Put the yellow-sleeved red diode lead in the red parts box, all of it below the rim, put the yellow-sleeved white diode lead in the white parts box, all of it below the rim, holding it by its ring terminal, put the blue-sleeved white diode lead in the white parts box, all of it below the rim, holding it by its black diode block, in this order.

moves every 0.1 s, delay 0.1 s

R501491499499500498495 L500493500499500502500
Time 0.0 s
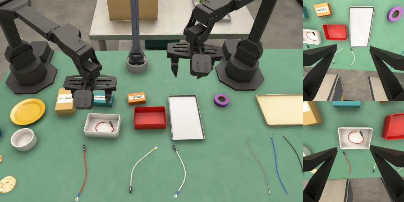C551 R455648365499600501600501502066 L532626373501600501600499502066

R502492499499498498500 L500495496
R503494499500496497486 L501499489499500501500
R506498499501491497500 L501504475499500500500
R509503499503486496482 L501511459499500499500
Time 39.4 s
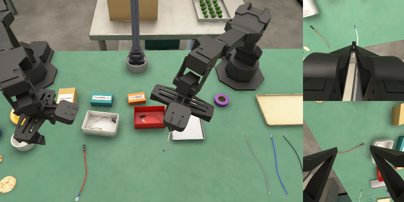C551 R427642334500600504512496599066 L514631329486598486593509465006

L465481523491526504500
L464482524490526504500
L465483525490525503500
L465483526490525503500
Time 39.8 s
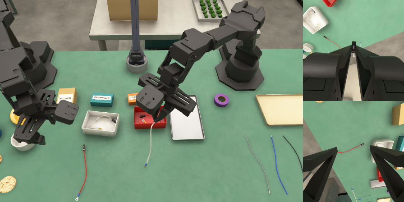C551 R427642334500600504512496599066 L504630335481597485580506440006

L466483527490525503500
L467483526489525503500
L467484526489524502500
L467483526489524502500
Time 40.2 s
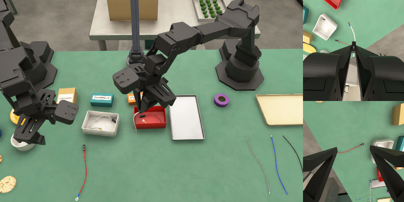C551 R427642334500600504512496599066 L494630343476596483561501421006

L467483526489524502500
L467485524488524502500
L468489523488524502500
L470492521488524501500
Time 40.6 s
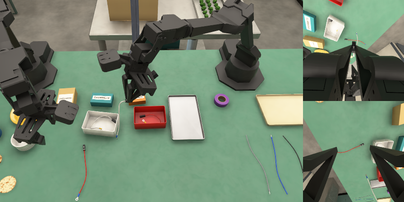C551 R427642334500600504512496599066 L484628350471594480538492408006

L472492518488524501500
L476492515488523501500
L481492512488521501500
L485491508491517501500
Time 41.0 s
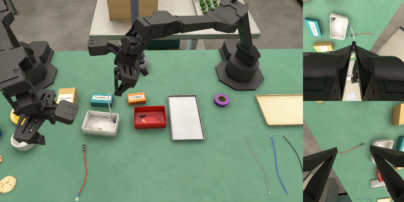C551 R427642334500600504512496599066 L476628356467592478513481403006

L490492506494512500500
hold
hold
L497492502498501502500
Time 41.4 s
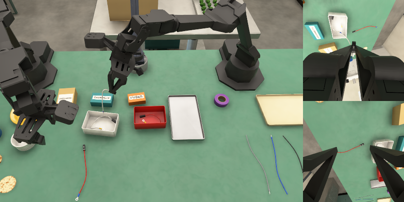C551 R427642334500600504512496599066 L473628358464591477498475403006

hold
L498491501
hold
hold
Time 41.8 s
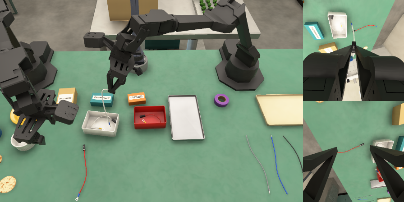C551 R427642334500600504512496599066 L472628358464590476498474404006

hold
hold
hold
hold
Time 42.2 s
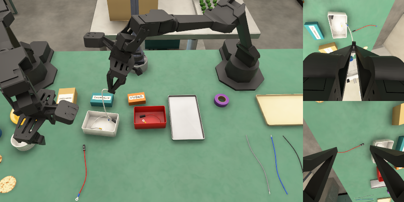C551 R427642334500600504512496599066 L472628358464590476498474404006

hold
hold
hold
hold
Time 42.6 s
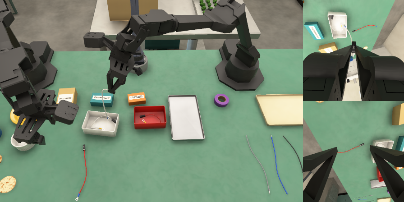C551 R427642334500600504512496599066 L472628358464590476498474404006

hold
hold
hold
L498498502500500500500
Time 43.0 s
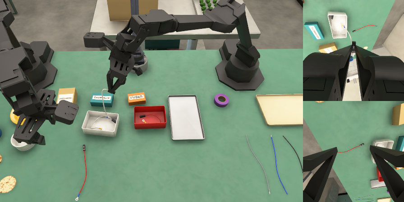C551 R427642334500600504512496599066 L472628358464590476498474404006

L497505503502501498500
L495519505504501495500
L493530507505501494500
L491539506505501494500
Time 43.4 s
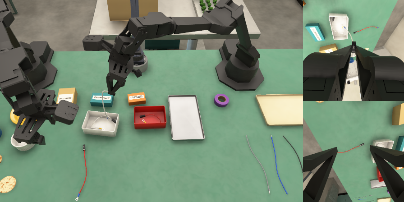C551 R427642334500600504512496599066 L472631358467592478497476403006

L487541503504501496500
L475534502501500503500
L462525502497500510500
L452517505494501515500
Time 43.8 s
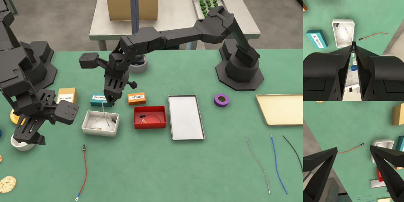C551 R427642334500600504512496599066 L469646359473595484494482402006

L448515508494501517500
L452519511495501515500
L461526514497501511500
L478533516501501503500
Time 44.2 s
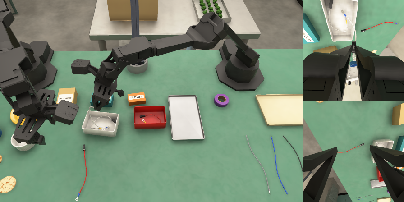C551 R427642334500600504512496599066 L456654361461590480497477403006

L496538515504501495500
L512539510506500488500
L523536504507500485500
L525530499506500486500
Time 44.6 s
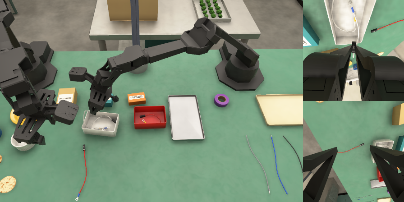C551 R427642334500600504512496599066 L452667365462591482496479402006

L523522494505500489500
L519519492504499492500
L515517493503499494500
L509512494502499496500
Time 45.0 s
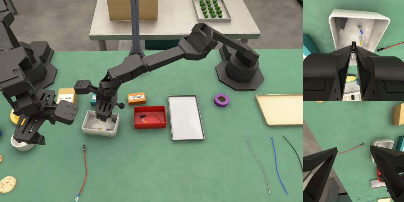C551 R427642334500600504512496599066 L459677365477596488493486401006

L506507496501500497500
hold
hold
hold
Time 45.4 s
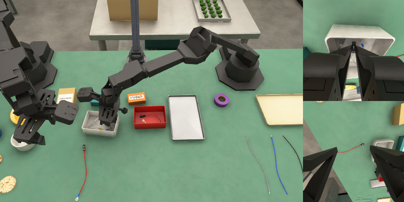C551 R427642334500600504512496599066 L462683364482598490493489401006

L498491497499500502510
hold
hold
hold
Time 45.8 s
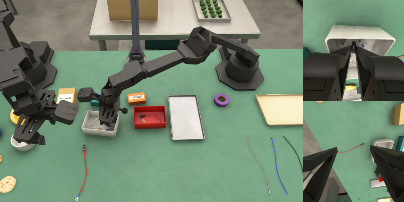C551 R427642334500600504512496599066 L462683364482598491493489401006

hold
hold
hold
L497485496
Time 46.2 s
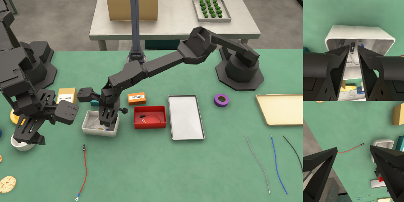C551 R427642334500600504512496599066 L462683364482598491493489401016

L497477496498500503500
L496463497497500505500
L495449497496500507506
L495429498495500509500
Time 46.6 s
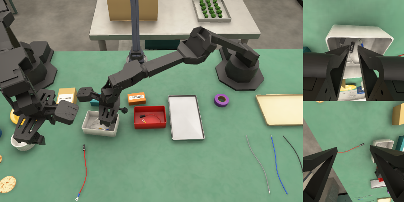C551 R427642334500600504512496599066 L463682364482598491493489401016

L498411500495500510531
L505404504
L514407508497500505533
L518418510498500503500
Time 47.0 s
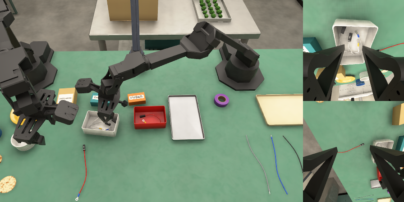C551 R427642334500600504512496599066 L463670364479597489493487401040

L519431510499500502517
L514445508
L508455506
L504463504498500504500
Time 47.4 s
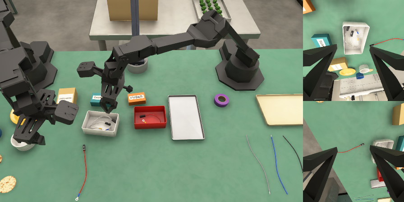C551 R427642334500600504512496599066 L468656367481598490493488401066

hold
hold
hold
hold
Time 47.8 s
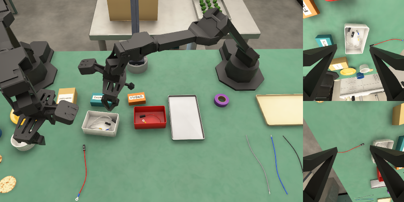C551 R427642334500600504512496599066 L469654368482598490493489401066

hold
hold
hold
hold
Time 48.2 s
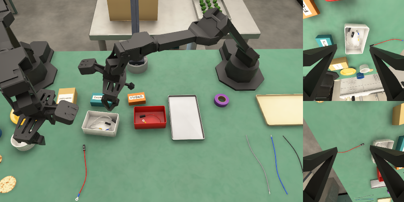C551 R427642334500600504512496599066 L469654368482598490493489401066

hold
hold
hold
hold
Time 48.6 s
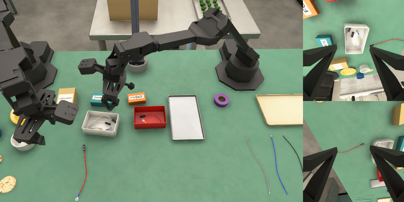C551 R427642334500600504512496599066 L469654368482598490493489401066

hold
hold
hold
hold
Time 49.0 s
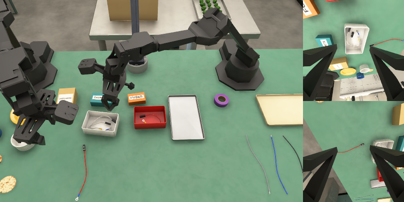C551 R427642334500600504512496599066 L469654368482598490493489401066

hold
hold
hold
hold
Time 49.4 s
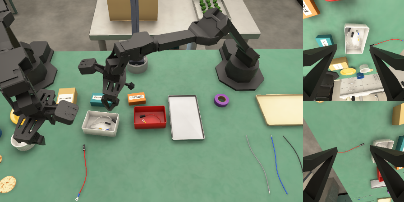C551 R427642334500600504512496599066 L469654368482598490493489401066

hold
hold
hold
hold
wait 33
done
